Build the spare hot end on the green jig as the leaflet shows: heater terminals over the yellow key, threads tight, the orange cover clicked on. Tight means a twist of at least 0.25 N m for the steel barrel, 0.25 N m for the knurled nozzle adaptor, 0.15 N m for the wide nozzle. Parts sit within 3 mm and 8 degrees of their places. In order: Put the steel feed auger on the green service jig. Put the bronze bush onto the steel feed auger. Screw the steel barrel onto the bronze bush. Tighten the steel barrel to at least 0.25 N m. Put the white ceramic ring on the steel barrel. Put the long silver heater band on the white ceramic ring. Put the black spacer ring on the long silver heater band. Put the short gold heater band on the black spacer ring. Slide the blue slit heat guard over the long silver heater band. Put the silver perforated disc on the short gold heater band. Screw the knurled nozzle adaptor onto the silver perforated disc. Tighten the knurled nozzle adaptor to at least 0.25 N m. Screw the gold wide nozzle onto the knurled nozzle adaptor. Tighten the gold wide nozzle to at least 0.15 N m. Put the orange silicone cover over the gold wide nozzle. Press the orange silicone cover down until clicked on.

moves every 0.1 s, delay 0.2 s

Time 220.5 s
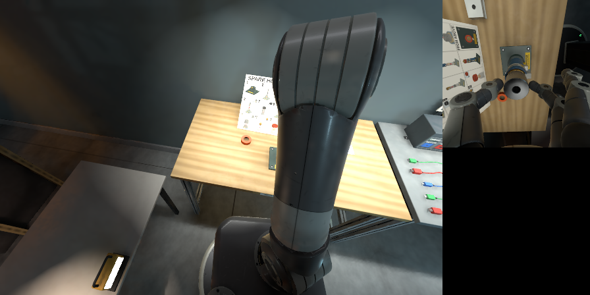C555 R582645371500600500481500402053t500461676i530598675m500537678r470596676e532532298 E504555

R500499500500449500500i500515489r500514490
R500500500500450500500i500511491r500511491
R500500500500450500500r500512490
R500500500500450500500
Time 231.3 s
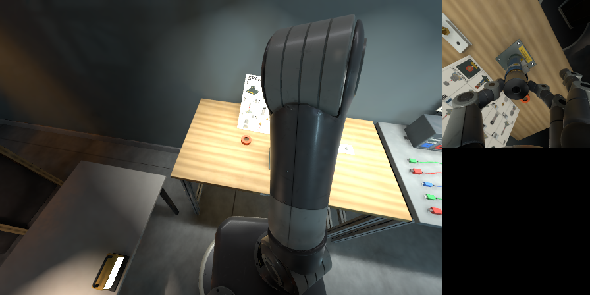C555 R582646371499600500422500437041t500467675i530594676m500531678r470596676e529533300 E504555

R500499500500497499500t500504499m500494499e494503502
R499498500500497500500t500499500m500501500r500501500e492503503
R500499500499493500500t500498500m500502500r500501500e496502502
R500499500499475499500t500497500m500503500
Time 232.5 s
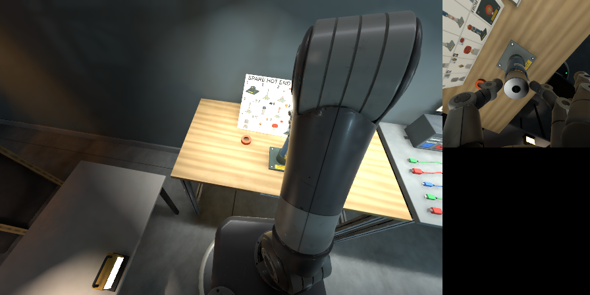C555 R582645371500600500542500409055t500460676i530618662m500538678r470620661e537530296 E504555

R500499499500450500500
R500499500500450500500r500502498
R500500500500451500500r500504496
R500500500499451501500
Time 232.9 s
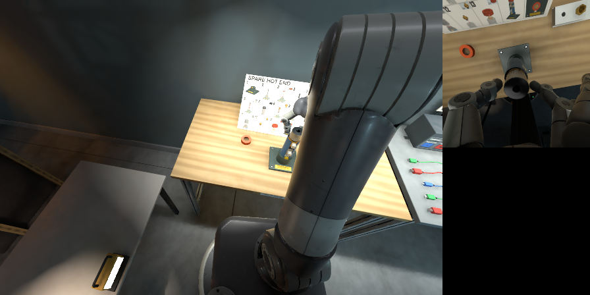C555 R582645371501600500594499466055t500460676i530625657m500538678r470622660e541529294 E504555

R500500500499450500500
R500500500500450500500
R500499499500450501500
R501499500500451500500
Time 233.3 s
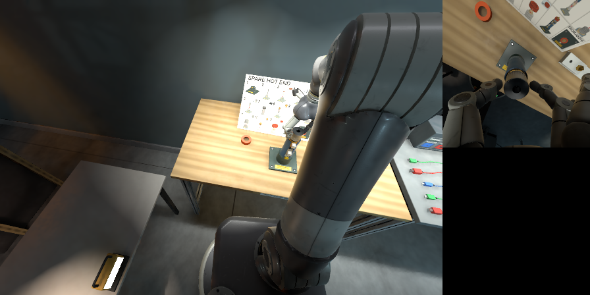C555 R582645371501600500591499542055t500460676i530625657m500538678r470622659e544528293 E504555

R500500500500451500500
R499500500499450500500
R500500500499452500500
R501500500500453500500
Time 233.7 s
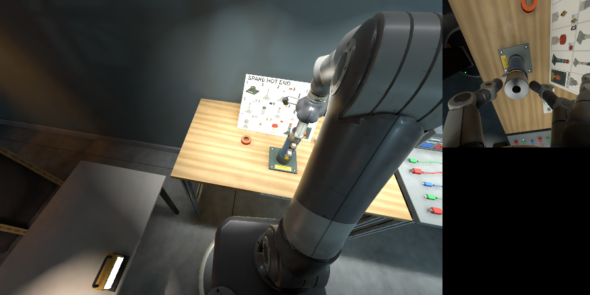C555 R582645371500600500534500594055t500460676i530625657m500538678r470622659e547528291 E504555

R501500500500452500500
R500499500500452500500
R500499500500453500500
R500500500499453500500
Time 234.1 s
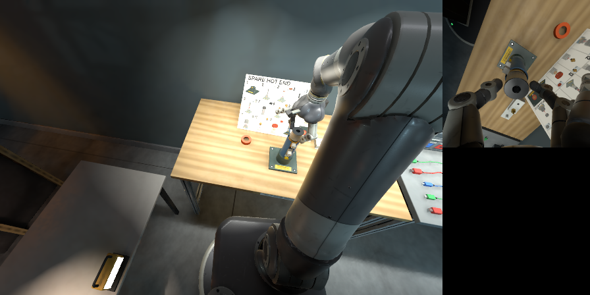C555 R582645371501600500461500592055t500460676i530625657m500538678r470622659e549528291 E504555

R500500500499453500500
R500500500500453500500
R500500500500454500500
R500500500500456500500
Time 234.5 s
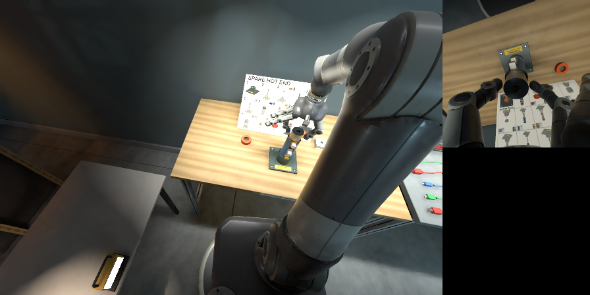C555 R582645371501600500409501541055t500460676i530625657m500538678r470622659e551528290 E504555

R500500500500457500500
R500500500499456500500
R500500500499456500500
R500500500500469500500
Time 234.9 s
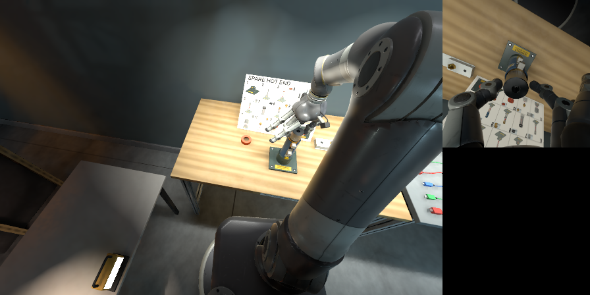C555 R582645371501600500404501472055t500460676i530625657m500538678r470622659e553528289 E504555

R500500500500484500500
R500500500500492500500
R500500500500494500500
R500500500500493500500
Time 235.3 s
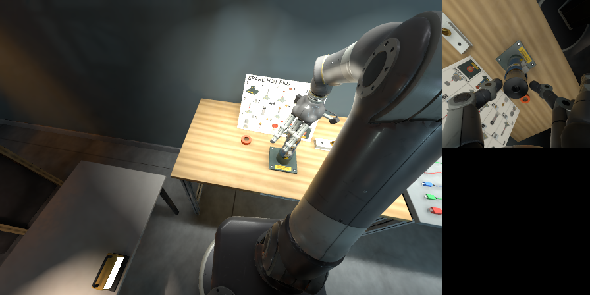C555 R582645371501600500423500436055t500460676i530625657m500538678r470622659e554528289 E504555

R500499500500493500500
R500500500500493500500
R500501500500493500500e508500498
R500501499500494500500e516500496
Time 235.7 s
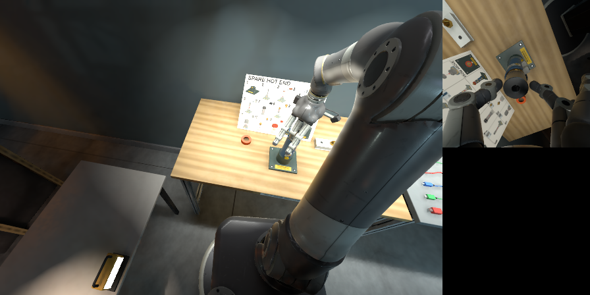C555 R582645371501600500430500428055t500460676i530625657m500538678r470622659e555528289 E504555

R501500499500494500500e519501494
R500500500500493500500e519502494
R500499500500493501500e520503494
R500500500500493501500e520503495
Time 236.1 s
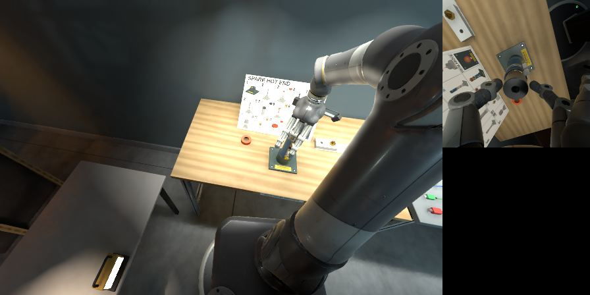C555 R582645371501600500438500421055t500460676i530625657m500538678r470622659e560528287 E504555

R501500500500493500500e520504495
R500499500500494500500e519504495
R500499500500496500500
hold
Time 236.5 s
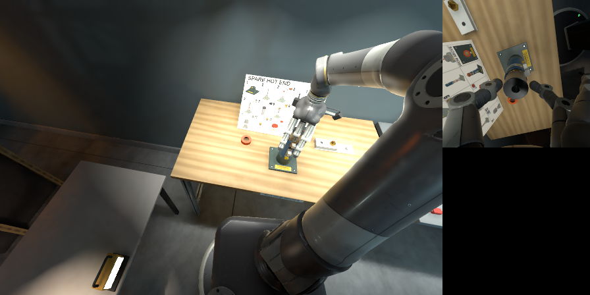C555 R582645371500600500447500415055t500460676i530625657m500538678r470622659e569529284 E504555

hold
hold
hold
hold
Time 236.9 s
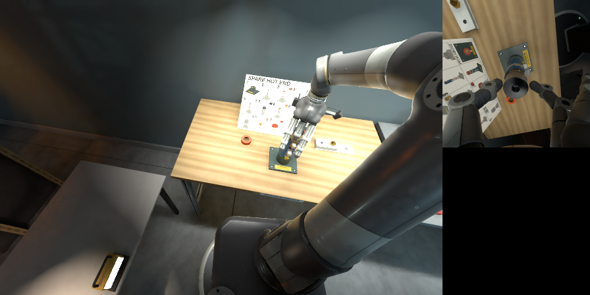C555 R582645371501600500449500414055t500460676i530625657m500538678r470622659e572530284 E504555

hold
R500501500
hold
hold
Rt500501500m500499500r500503498
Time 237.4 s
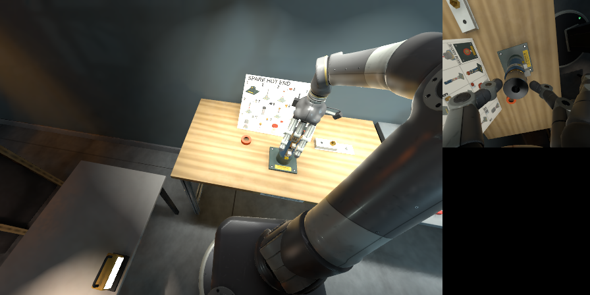C555 R582645371501600500449500414055t500460676i530625657m500538678r470622659e572530284 E504555

R500500500500502500500t500505500m500495500
R500500500500503500500
R500500500501503500500t500505500m500495500
R500500500501503500500t500505500m500495500
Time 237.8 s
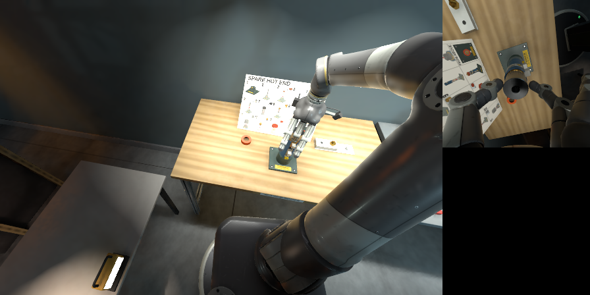C555 R582645371500600500448500415051t500462676i530625657m500535678r470624658e572530284 E504555

R500499500500504501500t500499500m500499500
R500500500500507501500t500506499i500498502m500490498r500498502
R499500500500521500500t500513497i500493506m500480494r500493506
R499500500500536500500t500519494i500493506m500472490r500493506
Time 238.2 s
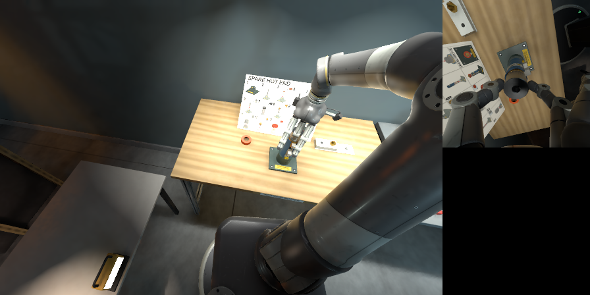C555 R582645371500600500442500418046t500464676i530625657m500533678r470624657e571530284 E504555

R499500500500544500500i500492506r500492506
R499499500500548500500t500520494i500492506m500472490r500492506
R499499500500548500500i500492506r500492506
R499499500500548500500i500492505r500492505
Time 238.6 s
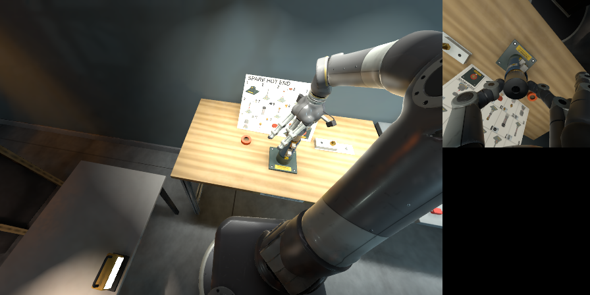C555 R582645371500600500407500462042t500466675i530616664m500531678r470616664e568529284 E504555

R499499500500549500500i500492505r500492505
R499499500500549500500i500492505r500492505
R499499500500548500500i500492505r500492505
R499499501500548500500i500493503r500493504
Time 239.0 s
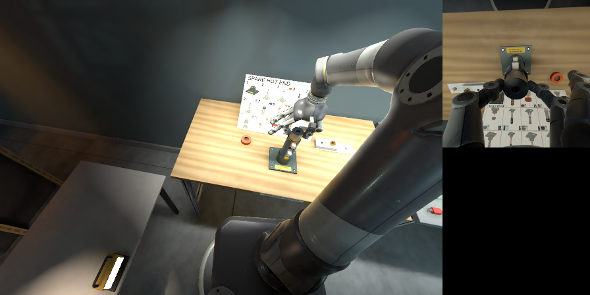C555 R582645371500600500407500537042t500466675i530606671m500531678r470606671e565529285 E504555

R499499501500548500500e498500500
R499499500500548500500t500519495i500497501
R499499500500548500500i500496502r500498500
R499499501501548500500
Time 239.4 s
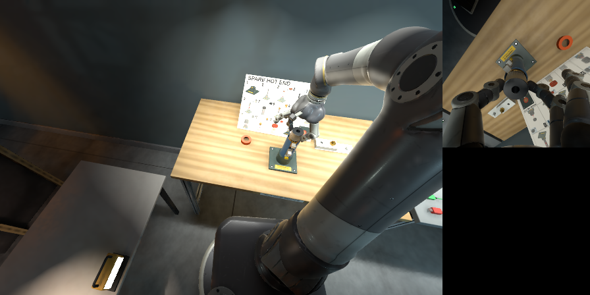C555 R582645371500600500458500591042t500466675i530598675m500531678r470599675e563528286 E504555

R499499501501548500500i500498501r500498501
R500499500500549501500
R500499501500549501500
R500499501500548500500
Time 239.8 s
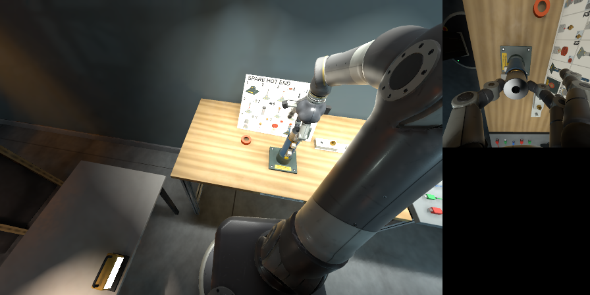C555 R582645371500600500532500595042t500466676i530595676m500531678r470597676e561528287 E504555

R499499500500548500500
R499499500500548500500
R500499500500548500500
R500499501500549500500
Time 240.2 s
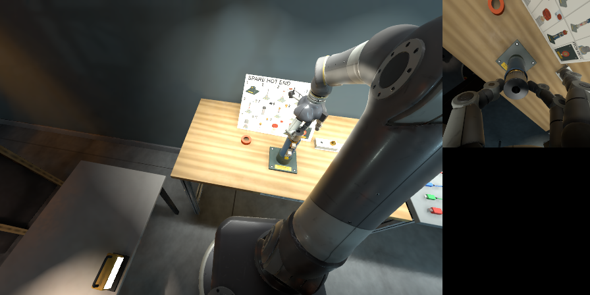C555 R582645371500600500588500547042t500466676i530595676m500531678r470596676e558528288 E504555

R500499500500549500500
R500499500500548500500
R500499500500548500500
R500499500500549500500
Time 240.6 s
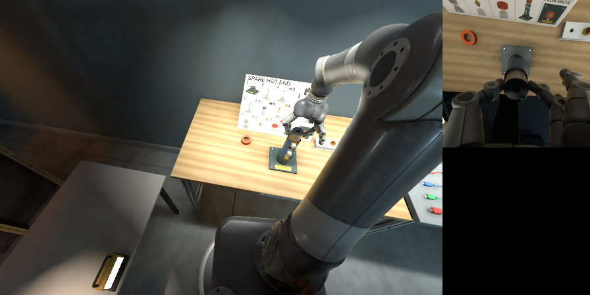C555 R582645371500600500596500473042t500466676i530595676m500531678r470596676e556528289 E504555

R500499500500548500500e499499499
R500499500500548500500
R500499500500548500500
R499499500500548500500
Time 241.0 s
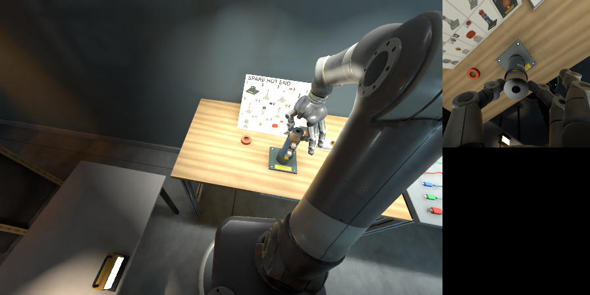C555 R582646371500600500551500414042t500466676i530595676m500531678r470596676e555528289 E504555

R499499500500544500500
R499499500500535500500
R499499500500529500500
R500499500500527500500
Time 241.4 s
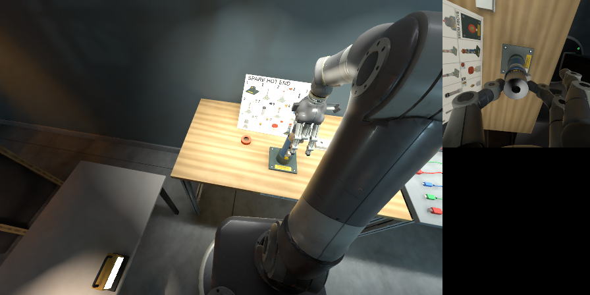C555 R582646371500600500484500401042t500466676i530595676m500531678r470596676e553528290 E504555

R499499500500522500500
R499500500500515500500e490500503
R500500500500510500500e483501506
R499500500500508500500e481502507
